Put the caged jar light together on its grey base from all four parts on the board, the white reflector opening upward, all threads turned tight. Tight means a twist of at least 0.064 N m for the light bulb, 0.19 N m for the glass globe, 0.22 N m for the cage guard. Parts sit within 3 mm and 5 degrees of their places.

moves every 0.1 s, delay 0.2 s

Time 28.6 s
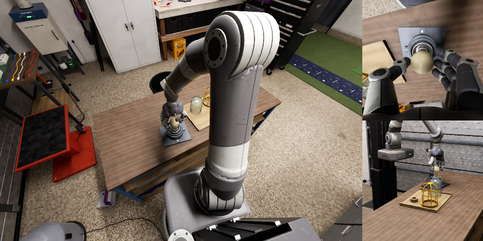C555 R490674369500600500403500476057t500459676i530537678m500539678r470536678e527534311

Ri500495500r500495500
Ri500495500r500495500
Ri500495500r500495500
Ri500495500r500495500
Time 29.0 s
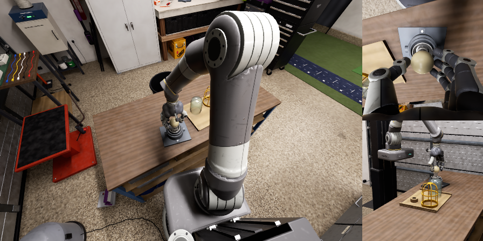C555 R490674369500600500403500476059t500457676i530531678m500539678r470531678e527534311

Ri500495500r500495500
Ri500495500r500495500
Ri500495500r500495500
Ri500495500r500499500
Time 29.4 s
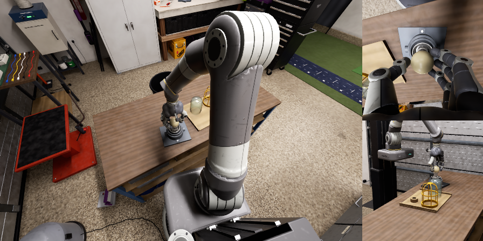C555 R490674369500600500403500476059t500457676i530525678m500539678r470525678e527534311

R501500500t500503500i500500499m500499500
Rt500506499i500499499m500498500r500498499
Rt500509499i500498499m500496500r500496499
Ri500496499
R500500500500502500500t500508499i500495499m500495500r500494499
R500500500500511500500m500495499
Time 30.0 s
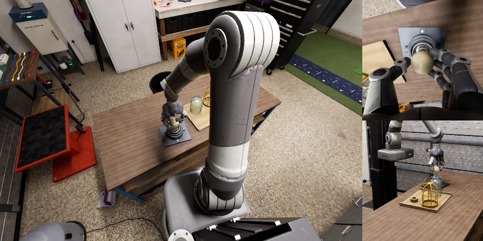C555 R490674369500600500403500476056t500459676i530524678m500539678r470524678e527534311

R500500500500523500500i500495499
R500500500500536500500
R500500500500547500500
R500500500500551500500
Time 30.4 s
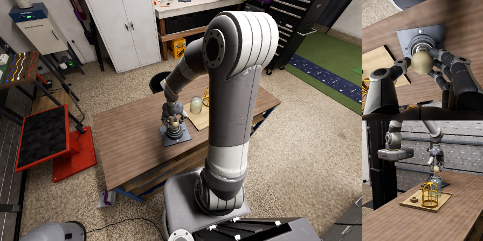C555 R490674369500600500400500501055t500460676i530523678m500538678r470523678e525533310

R500500500500552500500
R500500500500552500500
R500500499500551500500
R500500499500551500500
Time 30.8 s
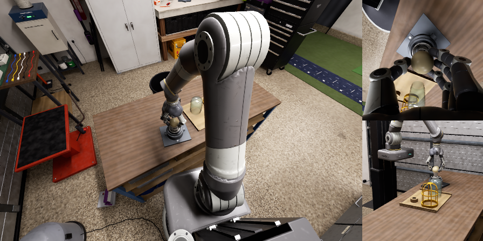C555 R490674369500600500430500571055t500459676i530523678m500538678r470523678e520533308

R500500500500552500500
R500500499500552500500
R500501499500551500500
R500501499500551500500
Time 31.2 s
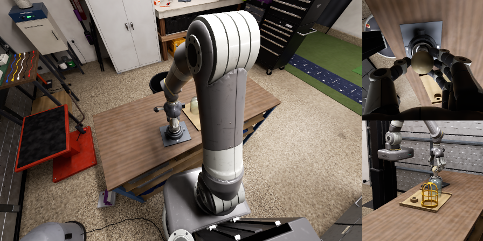C555 R490674369500600500502500600055t500459676i530523678m500538678r470523678e516533307

R500500499500551500500
R500500500500552500500
R500501500500552500500
R500501499501552500500
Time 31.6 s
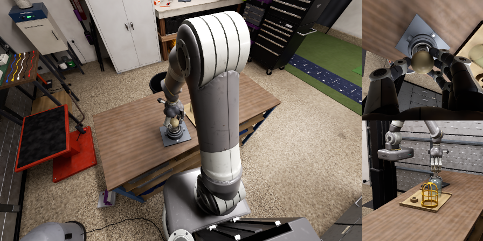C555 R490675369500600499573501569055t500460676i530523678m500538678r470523678e512533305

R500500499500552499500
R500500500500551500500
R500501500500551500500
R500501500500551500500
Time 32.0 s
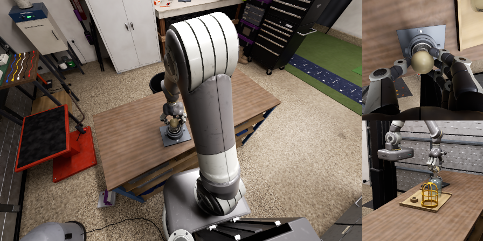C555 R490675369500600500600500495055t500460676i530523678m500538678r470523678e507533303

R499501500500552500500
R500501500500552500500
R500501500500550500500
R500501500500540499500
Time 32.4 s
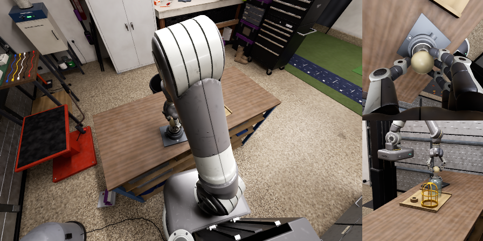C555 R490675369499600500566500425055t500460676i530523678m500538678r470522678e501534301

R500500500500528499500
R500500500500515500500
R500501500500505500500
hold
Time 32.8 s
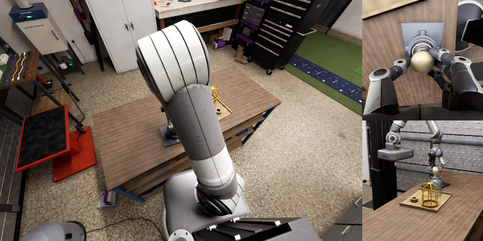C555 R490675369500600500518500402055t500460676i530523678m500538678r470522678e497535299

R500500500
Rt500506499i500497499m500497500r500496499
Rt500502500i500499500m500499500r500499500
Rt500499500i500501500m500501500r500501500
Rt500498500i500502500m500502500r500502500
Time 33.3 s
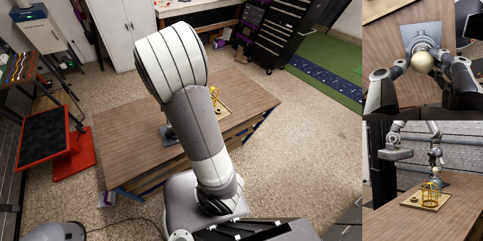C555 R490675369500600500516500401057t500458676i530524678m500539678r470523679e497535299

Rt500497500i500504500m500504500r500504500
R500501500500499500500t500496500i500505500m500505500r500505500
R500500500t500491500i500518500m500509500r500518500
Rt500494500i500518500m500505500r500518500
Rt500498500i500514500m500501500r500514499
Rt500502500m500498500
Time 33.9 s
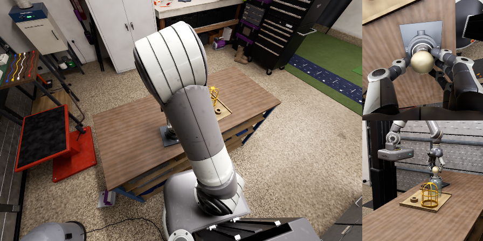C555 R490675369500600500517500401071t500452676i530538679m500546678r470538679e497535299

R500500500500498500500
R500500500500489500500r500501500
R500500500500478500500m500499500
R501500500500464500500
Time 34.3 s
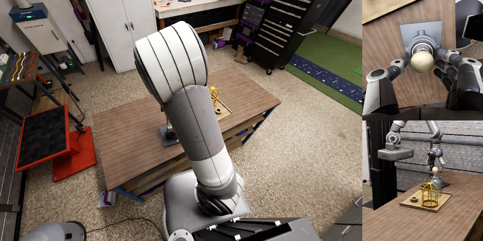C555 R490675369500600500520500402069t500453676i530544678m500545678r470544678e498535300

R500500500499454500500
R500500500499449500500
R500500500500448500500
R500500500500449500500
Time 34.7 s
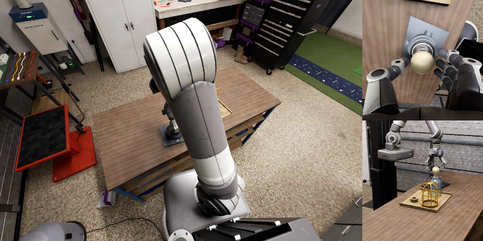C555 R490675369500600500578500438068t500453676i530544678m500545678r470544678e503534302

R500499500500449500500
R500499500500448501500
R501500500500448501500
R501500500500449500500
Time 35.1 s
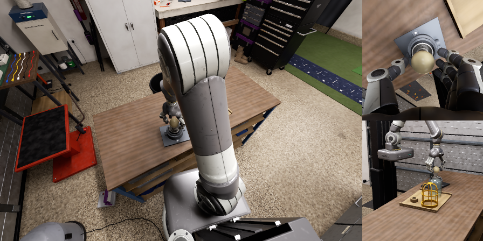C555 R490675369500600500600500502068t500453676i530544678m500545678r470544678e508533304

R500500500500449500500
R499500500500448500500
R500500500500448500500
R501500500500449500500
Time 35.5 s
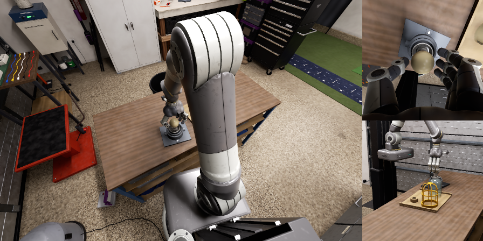C555 R490675369500600500568500573068t500453676i530544678m500545678r470544678e513533305

R500500500500449500500
R500500500500449500500
R500500500500448500500
R500500500500448500500
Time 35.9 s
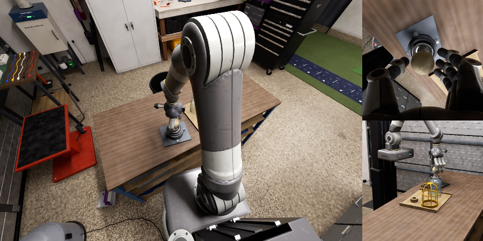C555 R490675369500600500495500600068t500453676i530544678m500545678r470544678e517533307

R501500500500448500500
R501500500500449499500
R500500500500449499500
R499500500499448500500e514502507
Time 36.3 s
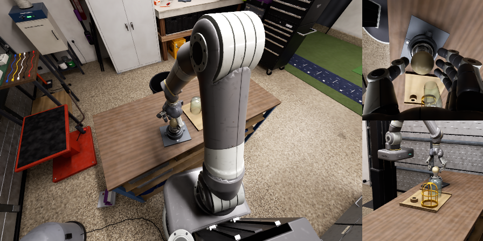C555 R490675369500600500425500566068t500453676i530544678m500545678r470544678e521533309

R500500500499450500500
R501500500500460500500
R500500500500472500500
R499500500500485500500
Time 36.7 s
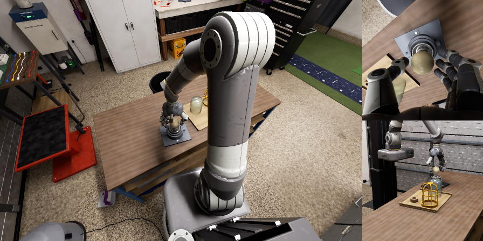C555 R490675369500600500400500495068t500453676i530544678m500544678r470544678e526534311

hold
hold
hold
R501500500500500500500t500505500i500496500m500496500r500496500
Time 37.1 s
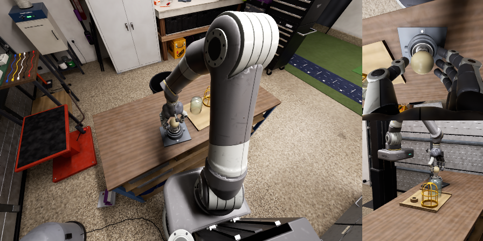C555 R490675369500600500403500476068t500453676i530544678m500544678r470544678e527534312

Ri500495500m500495500r500495500
Rt500505500i500495500m500495500r500495500
Rt500505500i500495500m500495500r500495500
Rt500506500i500494500m500495500r500495500
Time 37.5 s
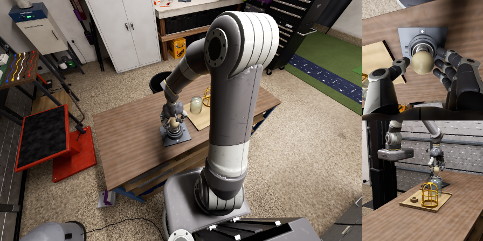C555 R490675369500600500403500476060t500457676i530540678m500540678r470540678e527534312

Rt500506500i500494500m500495500r500495500
Rt500500499i500494500m500500499r500495500
Ri500494500r500495500
Ri500494500r500495500
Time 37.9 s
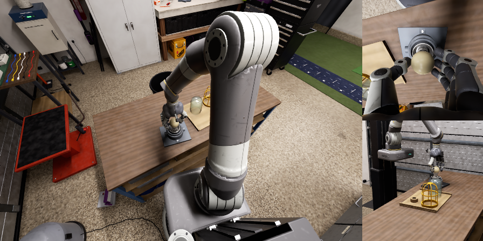C555 R490675369500600500403500476055t500460677i530534678m500539678r470535678e527534312

Ri500494500r500495500
R500499500i500494500m500501501r500495500
Ri500494500r500495500
Ri500494499r500495500
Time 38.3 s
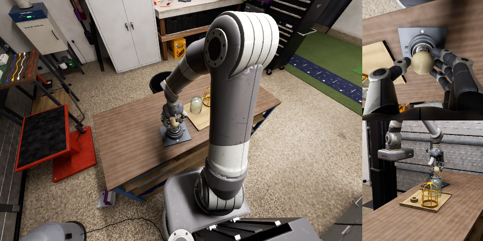C555 R490675369500600500403500476057t500459676i530527678m500539678r470529678e527534312

Ri500494500r500495500
Ri500499500r500495500
Rr500495500
Rt500503500i500498499m500498500r500499500
Rt500506499i500495498m500496499r500499499
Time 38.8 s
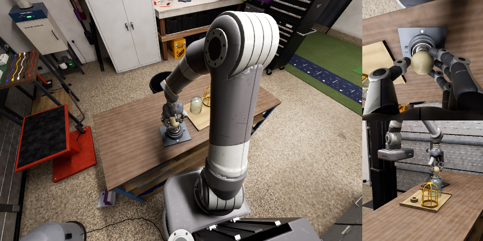C555 R490675369500600500403500476058t500458676i530523679m500540678r470523678e527534312

Rt500509498i500494498m500495499r500497498
Rr500496498
R500500500500502500500t500509499i500494499m500496500r500495499
R500499500500511500500m500496499
R500499500500523500500
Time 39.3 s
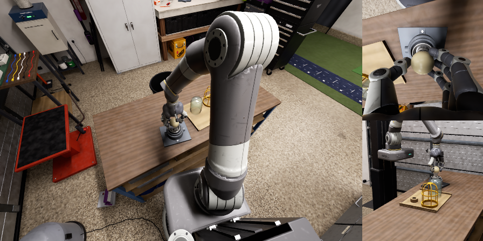C555 R490675369500600500403500476055t500460675i530522678m500538678r470523678e527534312

R500500500500536500500i500494498
R500500500500547500500
R500500500500551500500
R500500500500551500500
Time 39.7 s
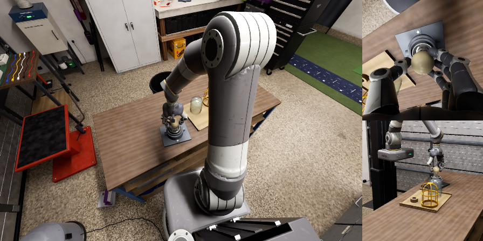C555 R490675369500600500402500519054t500460676i530522678m500538678r470523678e524534310

R500500500500552500500
R500500500500552500500
R500500500501551500500
R500500500501552500500
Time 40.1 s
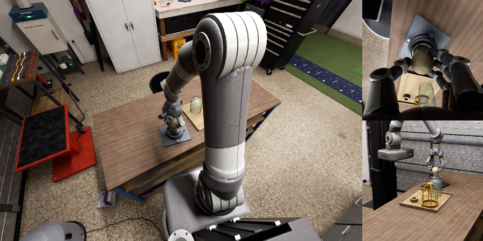C555 R490675369500600499445501584054t500460676i530522678m500538678r470523678e519533309

R500500500500552500500
R500500500500551500500
R500500500500551500500
R500500500501552500500
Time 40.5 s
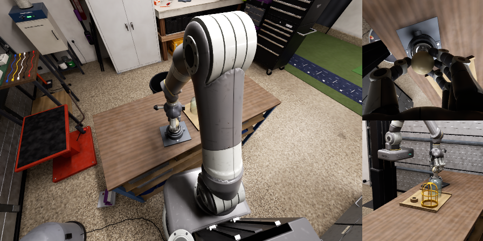C555 R490675369500600499522500598054t500460676i530522678m500538678r470523678e515533307

R500500500501552500500
R500500499500552500500
R500500500500551500500
R500500500500551500500
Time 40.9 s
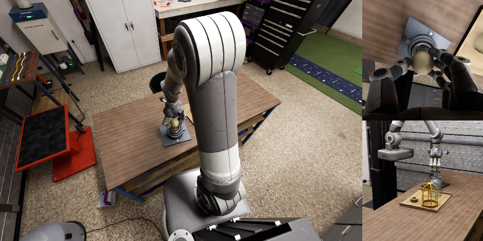C555 R490675369500600500585500552054t500460676i530522678m500538678r470523678e510533305

R500500499500551500500
R500500499500551499500
R500500500500552499500
R500500500500551500500
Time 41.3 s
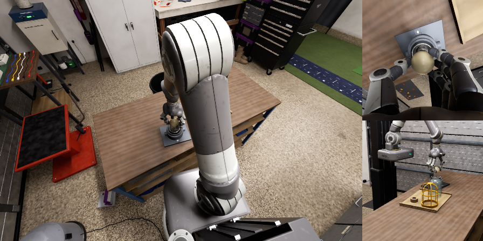C555 R490676369499600500597500476054t500460676i530522678m500538678r470523678e505534303

R500500499500546500500
R500500499500540500500
R500500500500534499500
R500500500500528499500
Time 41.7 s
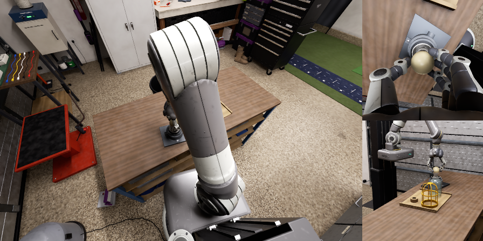C555 R490676369499600500556500417054t500460676i530521678m500538678r470523678e500535301

R499500499500521500500i500499500m500496500r500494498
R498499499500514500500
R498499499500508500500
hold
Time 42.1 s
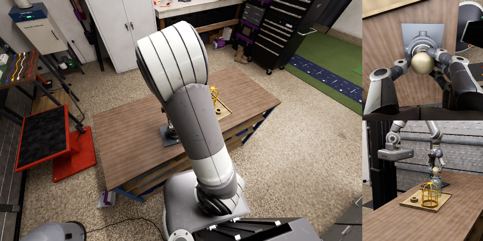C555 R491676369500600500521500402054t500461676i530518677m500538678r470524679e497536300

hold
Rt500506499m500497500r500495498
Rt500502500m500499500r500498500
Rt500499500i500501500m500501500r500501500
Rt500498500i500502500m500502500r500502500
Rt500497500i500504500m500504500r500504500
Rt500496500i500505500m500505500r500505500
R499499499500499500500t500487500i500517500m500512500r500520500
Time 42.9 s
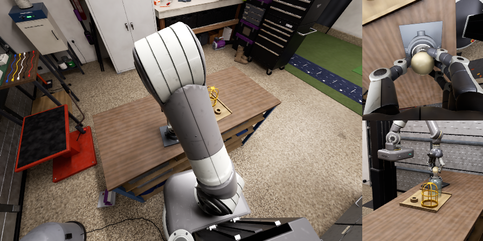C555 R490676369500600500516500401057t500459676i530519678m500539678r470525679e497536300

Rt500481500i500530500m500518500r500522500
Rt500476500i500538500m500523500r500525501
R500499501500498500500t500484499m500515499r500521499
R500492501500492500500t500494499i500515499m500506499
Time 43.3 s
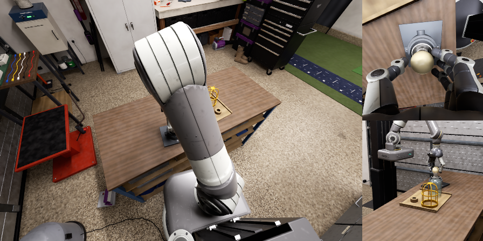C555 R490676368500600500517500401092t500442677i530547679m500557679r470548679e497536300

R501483501500484500500m500498500
R503476503500475500500
R506475507500467500500t500501500m500498500
R511481514500461500500i500499500
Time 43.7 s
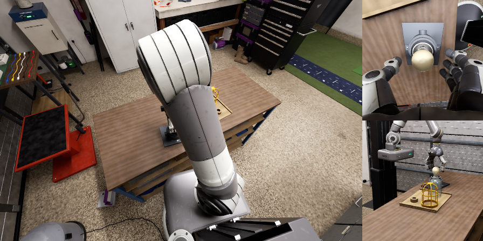C555 R490671369500600500534500406104t500436676i530562678m500563678r470561678e502533297

R516488520500458500500
R518493523499457500500
R517495522499457500500
R516496521500457500500
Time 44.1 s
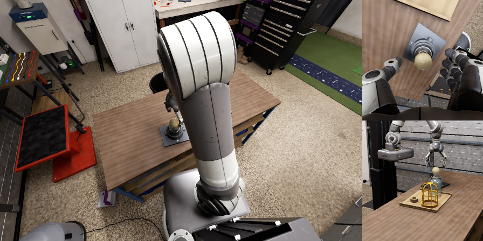C555 R496663376500600500582500442102t500436676i530562678m500561678r470562678e508532300

R516497521501457500500
R516498520501457500500
R516499520500457500500
R516498520500457500500
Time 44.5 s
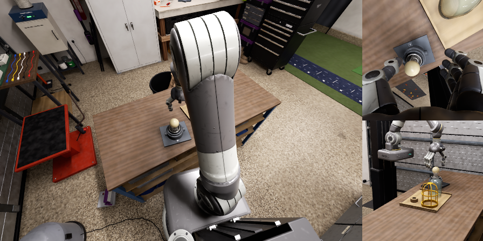C555 R503662385500600500600500505102t500436676i530561678m500561678r470562678e512534307

R516498520500457500500
R516499519500457500500
R515500520500457500500
R516500521501457500500
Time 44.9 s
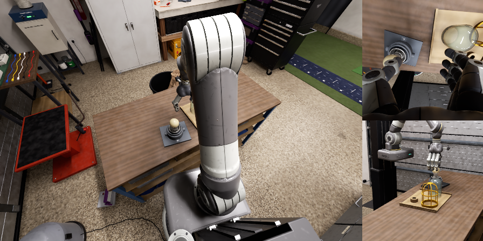C555 R510661394500600500575500566102t500436676i530561678m500561678r470562678e517536314

R517500521501458500500
R517500522500458500500
R517501522500458500500
R518502523500459500500
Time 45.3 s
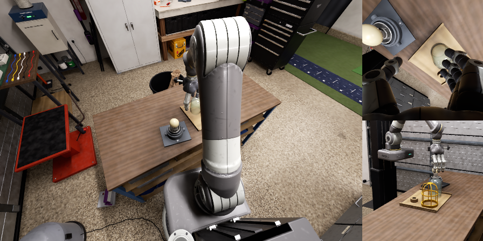C555 R517661403500600500519500598102t500436676i530561678m500561678r470562678e523540321

R518502522500461500500
R517503521500466500500
R515505519501472500500
R511508514501478500500
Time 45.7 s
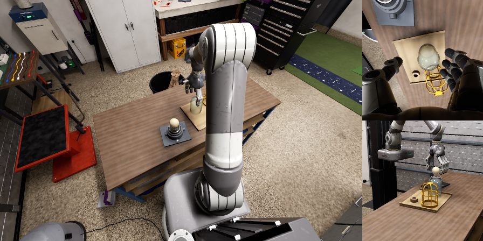C555 R525662413500600499459501591102t500436676i530561678m500561678r470562678e529545329

R508508510500484500500
R503505505500492500500
R501502501501498500500
hold
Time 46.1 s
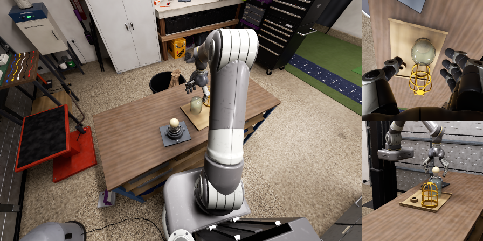C555 R529665419500600499433501574102t500436676i530561678m500561678r470562678e533548333

hold
R500509501
R500520501
R500529500
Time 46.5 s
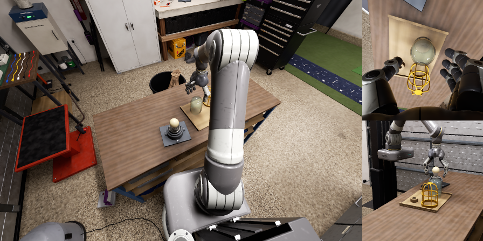C555 R529665419500600500433500574102t500436676i530561678m500561678r470562678e533549333

R500533500
R500531500
R500527500
R500521500
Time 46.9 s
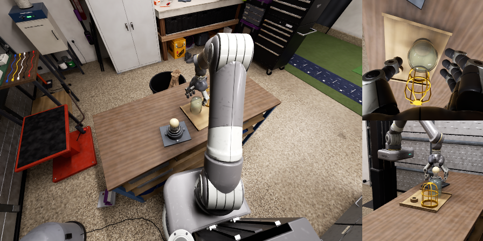C555 R529678419500600500433500574102t500436676i530561678m500561678r470562678e533554339

R500514500
R500507499
hold
R500500500
